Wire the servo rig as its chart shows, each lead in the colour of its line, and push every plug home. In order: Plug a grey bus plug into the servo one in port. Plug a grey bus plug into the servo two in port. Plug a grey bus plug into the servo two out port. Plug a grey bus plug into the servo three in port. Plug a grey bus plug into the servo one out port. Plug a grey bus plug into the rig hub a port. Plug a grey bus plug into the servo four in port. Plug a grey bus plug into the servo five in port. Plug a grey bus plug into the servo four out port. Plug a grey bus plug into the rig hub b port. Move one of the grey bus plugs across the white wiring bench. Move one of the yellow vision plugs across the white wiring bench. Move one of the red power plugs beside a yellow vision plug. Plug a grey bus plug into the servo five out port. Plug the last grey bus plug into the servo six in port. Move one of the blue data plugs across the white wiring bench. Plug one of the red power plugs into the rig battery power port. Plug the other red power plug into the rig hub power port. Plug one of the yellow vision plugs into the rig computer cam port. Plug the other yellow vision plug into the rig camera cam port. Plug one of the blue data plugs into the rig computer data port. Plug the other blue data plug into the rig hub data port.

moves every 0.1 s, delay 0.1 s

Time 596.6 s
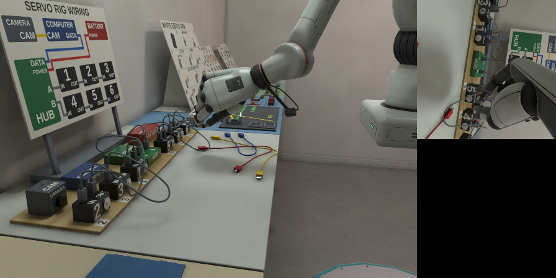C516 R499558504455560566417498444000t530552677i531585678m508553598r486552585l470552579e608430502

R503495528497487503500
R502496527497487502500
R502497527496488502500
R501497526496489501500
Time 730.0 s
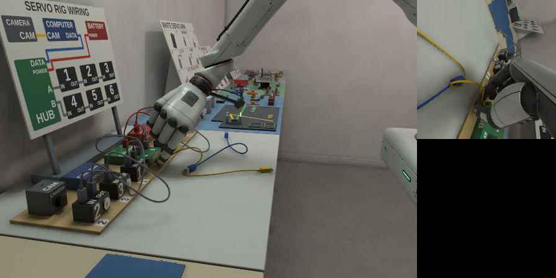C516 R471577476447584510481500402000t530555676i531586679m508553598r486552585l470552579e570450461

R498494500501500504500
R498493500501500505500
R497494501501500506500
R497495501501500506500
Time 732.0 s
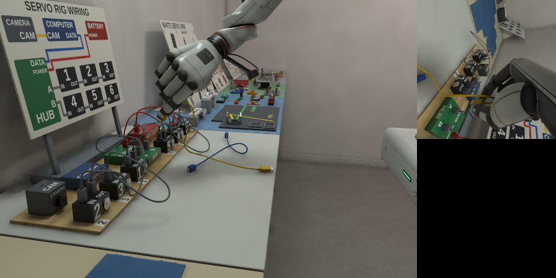C516 R471544474432572515478499402000t533555676i530586679m508553598r486552585l470552579e587432451

R465495476497497494500
R459498472497497493500
R458498471498497494500
R457497469499498494500
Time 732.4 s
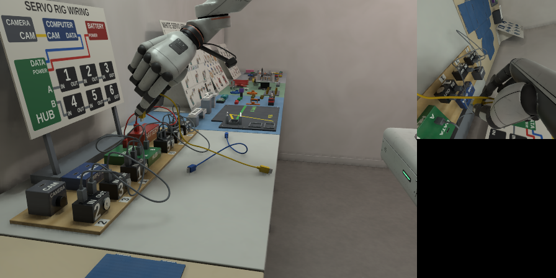C516 R456542463440579509482498402000t533555676i530586679m508553598r486552585l470552579e575439449

R457497469500499495500
R457497469500500496500
R458499470500501497500
R465500474500501498500
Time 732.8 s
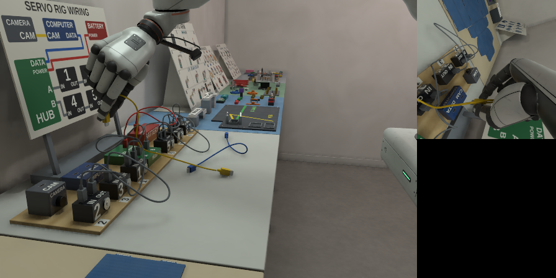C516 R437542449447585508483499401000t533555676i530586679m508553598r486552585l470552579e563450445

R473503479500501499500
R482513487500501500500
R490525493500501501500
R496536497
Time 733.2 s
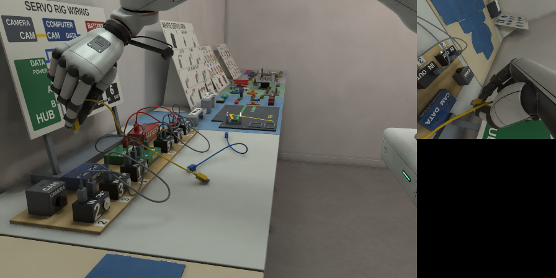C516 R427547441451586510482501402000t533555676i530586679m508553598r486552585l470552579e555459443

R500541499
R502536501
R502524502
R502511501
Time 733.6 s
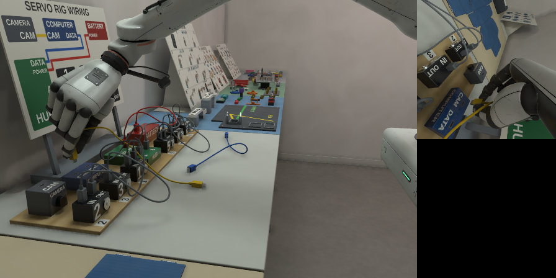C516 R426563440450586510481500402000t533555676i530586679m508553598r486552585l470552579e552465443

hold
hold
hold
hold
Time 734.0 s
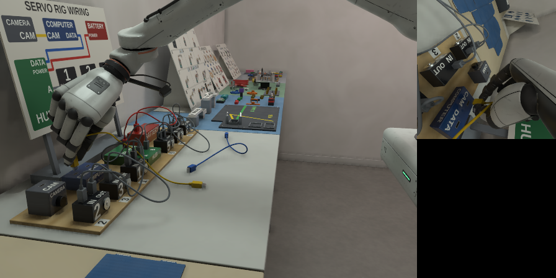C516 R426565441449586510481500402000t533555676i530586679m508553598r486552585l470552579e552465444

R502501501500497503500
R503503501500495505500
R504505502500494506500
R503504502499494506500
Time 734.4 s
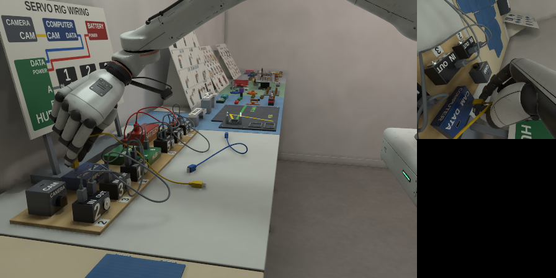C516 R426565441446584508485499401000t533555676i530586679m508553598r486552585l470552579e552465444

R503502501499497504500
hold
hold
hold
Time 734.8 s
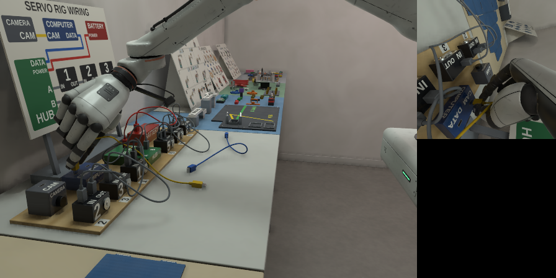C516 R427566441441580504490498400000t533555676i530586679m508553598r486552585l470552579e552465446

R501501500
R501503500
R501503500
R501503501
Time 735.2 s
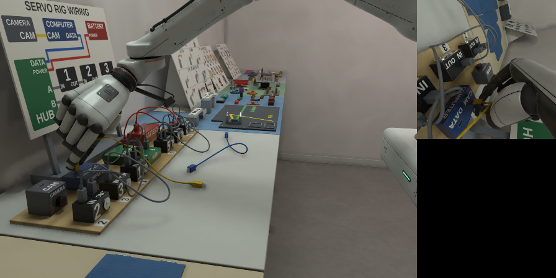C516 R426567441441580504490498400000t533555676i530586679m508553598r486552585l470552579e552466446

hold
hold
hold
R501502500
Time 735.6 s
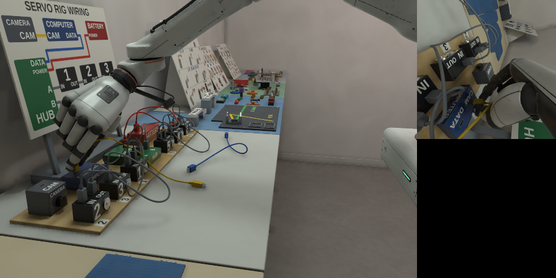C516 R426568441441580504490498401000t533555676i530586679m508553598r486552585l470552579e552466446

R501503500
hold
R502503500
hold
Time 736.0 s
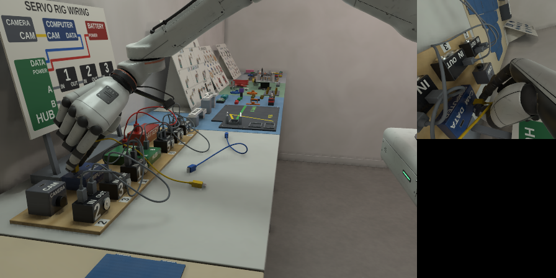C516 R426568441441580504490498401000t533555676i530586679m508553598r486552585l470552579e552466446

hold
R501501500
R501499500
hold
hold
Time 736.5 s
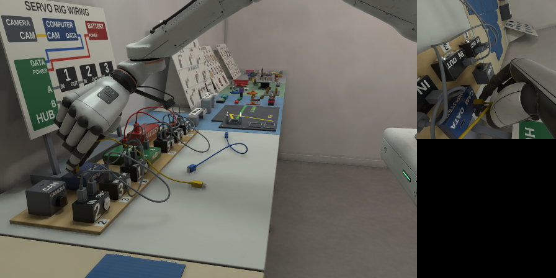C516 R426568441441580504490498401000t533555676i530586679m508553598r486552585l470552579e552466446

Rt501493500i500499500
Rt502490500i500499500
Rt503491499i500501500
Rt502493499i500501500
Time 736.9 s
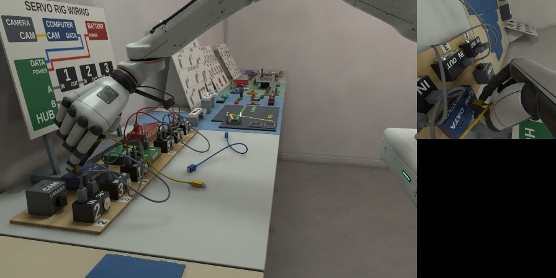C516 R426568441441580504490498401001t535547675i530586679m508553598r486552585l470552579e552466446

Rt499501500
Rt498504501
hold
Ri500499500
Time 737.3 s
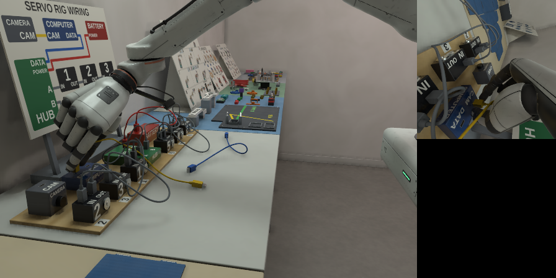C516 R427568441441580504490498401000t534548676i530587679m508553598r486552585l470552579e552466446

hold
Rt500501500
hold
hold
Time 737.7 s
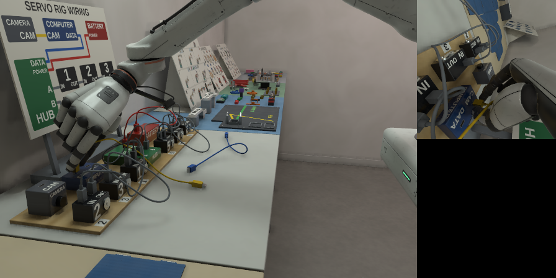C516 R426568441441580504490498401000t534549676i530586679m508553598r486552585l470552579e552466446

R501495500500501498500
R501492500499503495500i500499499
R500491499498504494500
R500494499498505493500t499499500i500501500
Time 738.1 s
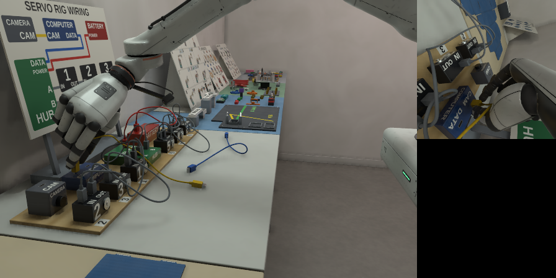C516 R427566441446584505487497401000t534549676i530585678m508553598r486552585l470552579e552466445

R500495500498505494500
R501496500499503496500
Rt498498501i500501500
Rt497498501
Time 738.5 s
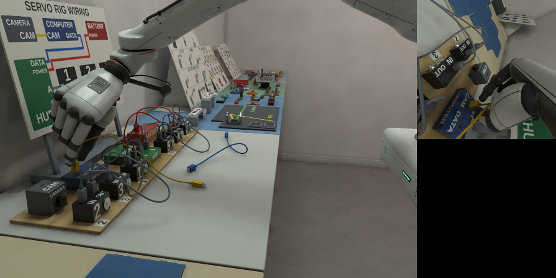C516 R427565441452588506481497402000t533548676i530587678m508553598r486552585l470552579e551467445

Rt497498501i500501500
hold
Rt499499500
hold
R501498501
R500496502
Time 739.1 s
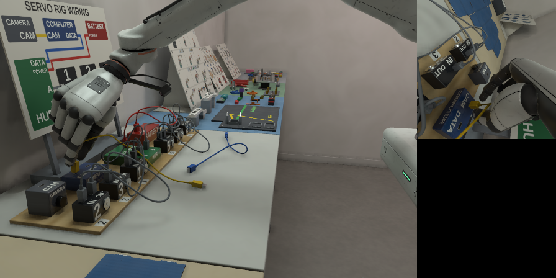C516 R427565441452587506482497402003t530546677i530587678m508553598r486552585l470552579e551467445

R500496502
hold
hold
Rt500511500i500495500
Rt500514498i500488496
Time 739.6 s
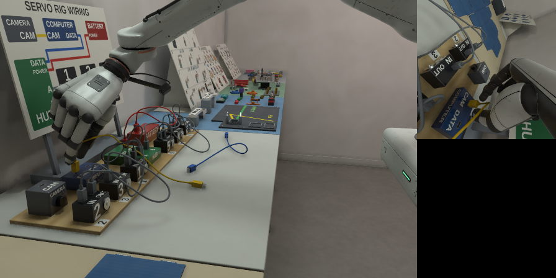C516 R427564441452587506482497402003t530546677i530587678m508553598r486552585l470552579e551467445

Rt501515497
Rt501509498i499489496
Rt501512497i499489496
Rt501517495
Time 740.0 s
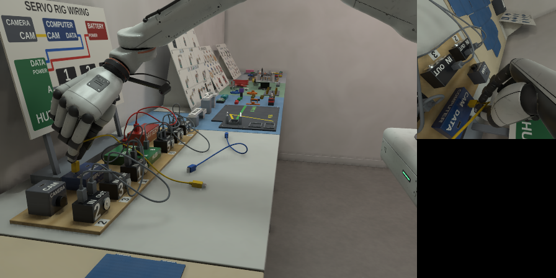C516 R426564441452587506482497402000t530557676i530580676m508553598r486552585l470552579e551467445

Rt502522492i499489495
Rt503524490
Rt503525489
Rt504525488
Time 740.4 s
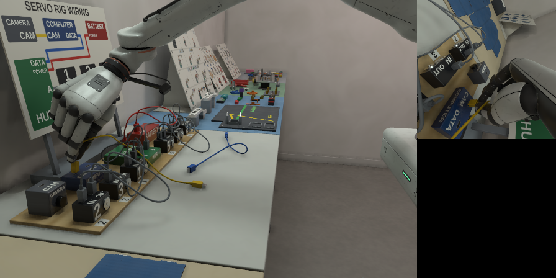C516 R426564441452587506482497402000t530560676i530581676m508553598r486552585l470552579e551467445

hold
hold
hold
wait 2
R501500500
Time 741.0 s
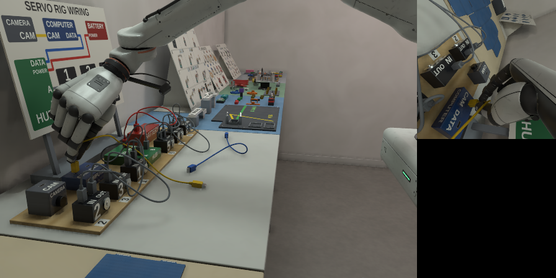C516 R426564441452587506482497402000t530561675i530582676m508553598r486552585l470552579e551467445

R501502500
R501504500
R501505500
R502506500
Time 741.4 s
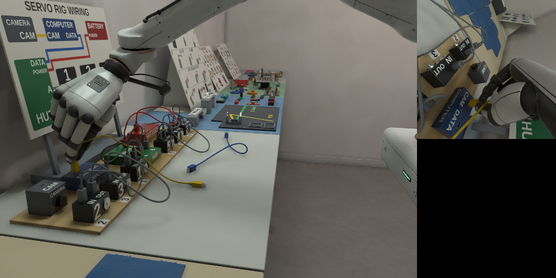C516 R426565441452587506482497402000t530561675i530582676m508553598r486552585l470552579e551467445

R502508500t501504499
R502509500
R502509500t501505498
R502508500t502509497
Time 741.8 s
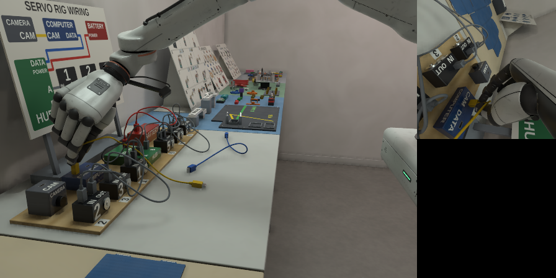C516 R426566441451587506482497402000t529558676i530580676m508553598r486552585l470552579e551468445

R502509500t502513496
R502509501500500499500t503517494
hold
hold
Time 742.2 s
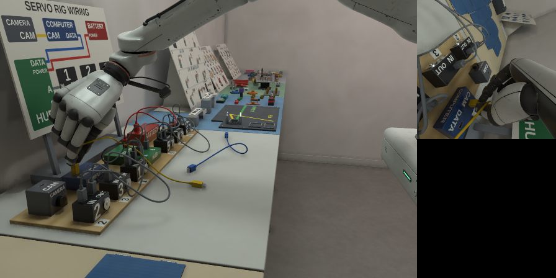C516 R426566441452587506481496402000t529559676i530580676m508553598r486552585l470552579e550468445

R503509500
hold
R503508500
R502505500
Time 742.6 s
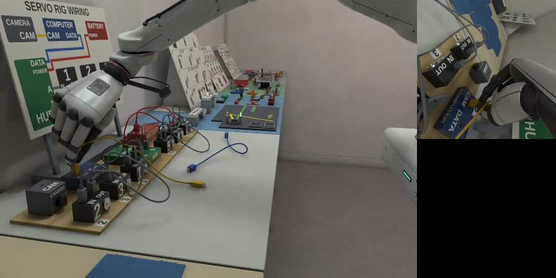C516 R426566441452587506481496402000t529559676i530580676m508553598r486552585l470552579e551468445

R502503500
hold
hold
hold
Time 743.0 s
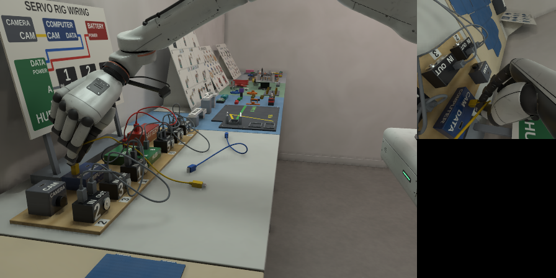C516 R426566441452587506481497402000t529559676i530580676m508553598r486552585l470552579e551468445

Rt506490500i499505500
Rt510491499i498505500
Rt511491499i498505500
Rt508487500i499505500
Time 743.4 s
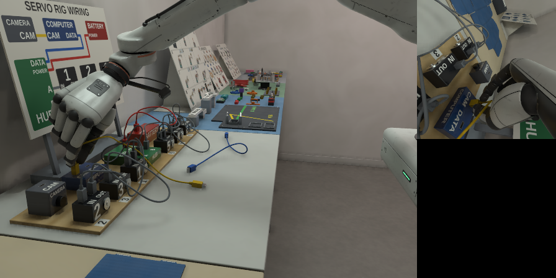C516 R426567441452588506481497402000t539551675i528585676m508553598r486552585l470552579e550468445

Rt497493502i500505500
Rt493498502i502505500
Rt491502501i502504500
Rt494502500i502500501
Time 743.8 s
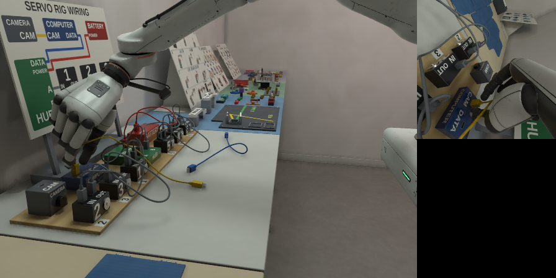C516 R426567441452588506481497402005t534545677i529591676m508553598r486552585l470552579e550468445

Ri500495501
Rt498500501
Ri500497501
Rt499500500i500500501
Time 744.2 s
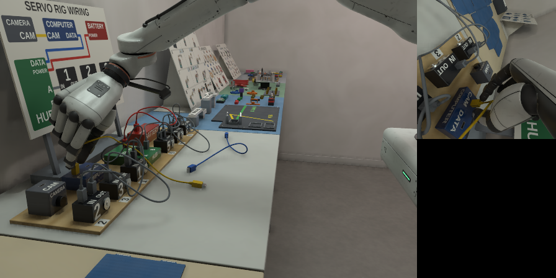C516 R426567441452588506481497402003t530545677i530587677m508553598r486552585l470552579e550468445

R502497500
R503486500i500501501
R504472500
R507460499
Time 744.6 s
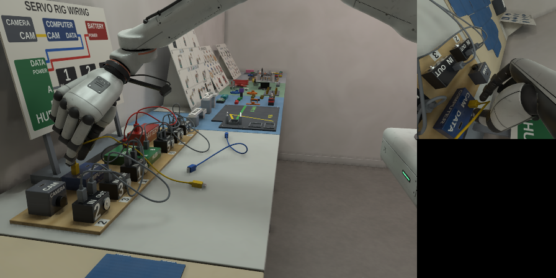C516 R427561441452587506481497402003t530546677i530588678m508553598r486552585l470552579e552465445

R512457499
R519461498500500501500
R527472498500500501500
R538479497501500503500
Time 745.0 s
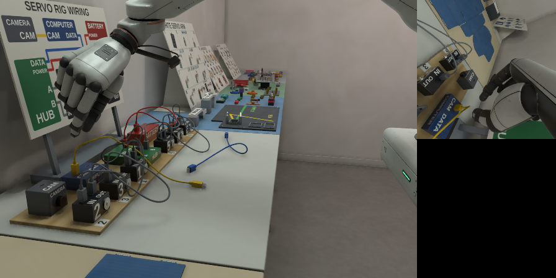C516 R435545440450587507481497402003t530546677i530588679m508553598r486552585l470552579e561451443

R546485497502500504500
R551489497502499504500
R551493497503499505500
R550502501502498506500
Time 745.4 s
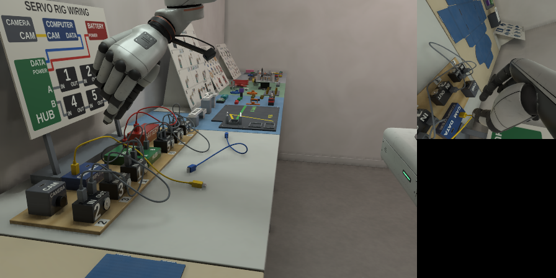C516 R455540440443582509482498402003t530546677i530588679m508553598r486552585l470552579e579434439

R551510504501497507500
R549516506500497508500
R549518506501498508500
R550519506502500508500
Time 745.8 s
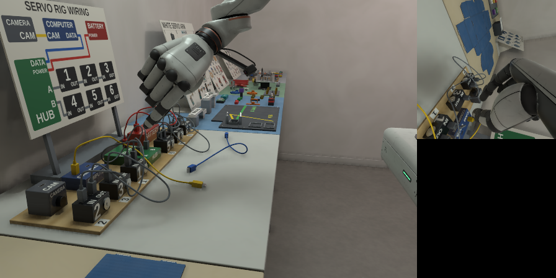C516 R473544442434574508485497401003t530546677i530588679m508553598r486552585l470552579e589428439

R548519506503501509500
R543524505503501509500
R536528503503501509500
R529535502502500509500
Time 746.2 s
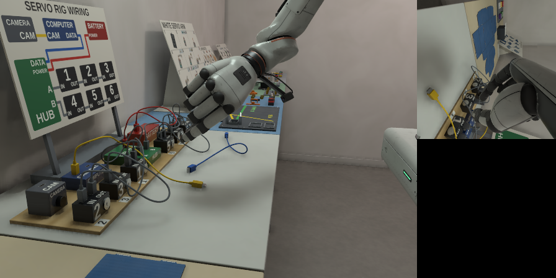C516 R494555445422562512484499401003t530546677i530588679m508553598r486552585l470552579e596425441

R522537501502500509500
R516532500502500507500
R511521500502500505500
R506510500
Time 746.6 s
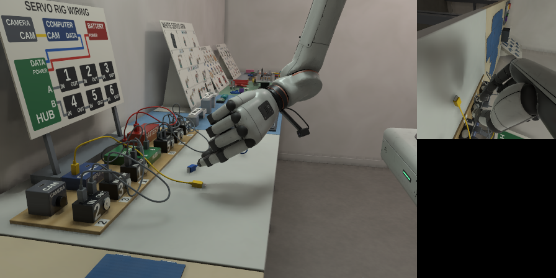C516 R501567445415552513484499401003t530546677i530588679m508553598r486552585l470552579e587432451

R502503500501500500500
hold
hold
R497507500
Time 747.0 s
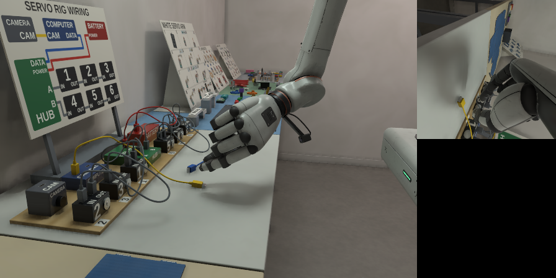C516 R501568445415551514484500401003t530546677i530588679m508553598r486552585l470552579e586433451

R493516501
R491521502
R492521501
R496518501500501500500
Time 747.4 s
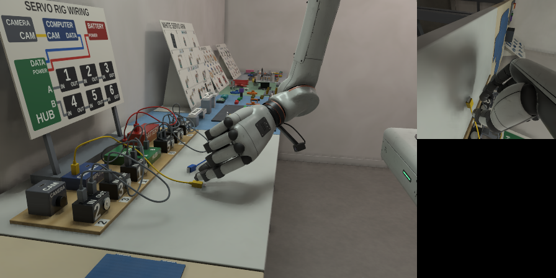C516 R497577446415552514484500401003t530546677i530588679m508553598r486552585l470552579e578440455

R500512500
R501505500
R501501500
hold
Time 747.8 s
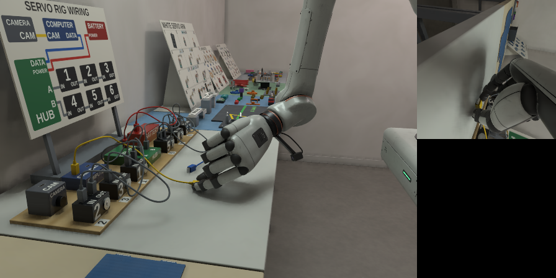C516 R497580446416552515483500401003t529546677i530588679m508553598r486552585l470552579e576442456

hold
R501500500
R501501500
R501499500
Ri500501500
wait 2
Ri500499500
hold
Rt497500500
Rt498511498i501495499
Rt499511497i501495499
Rt501511497i501495499
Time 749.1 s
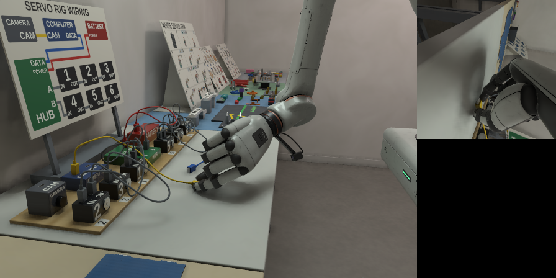C516 R497580446416552515483500401000t527552676i530586678m508553598r486552585l470552579e576442456

Rt501511496i501495498
Rt502511496
hold
Ri500495499
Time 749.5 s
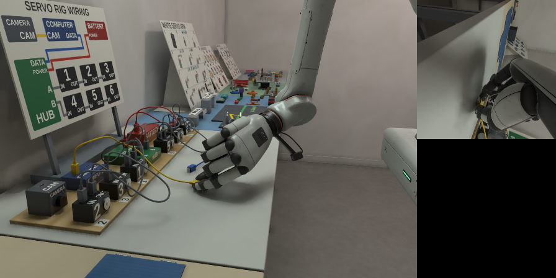C516 R497580446416551515483500401000t528555674i532587678m508553598r486552585l470552579e576442456

hold
hold
R501502500494500501500
R501503501489500502500
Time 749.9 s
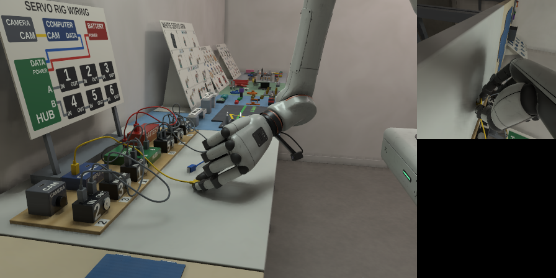C516 R497580446415551513483497402000t528556674i532587678m508553598r486552585l470552579e575443458

R501503502
R501502501498499501500
hold
hold
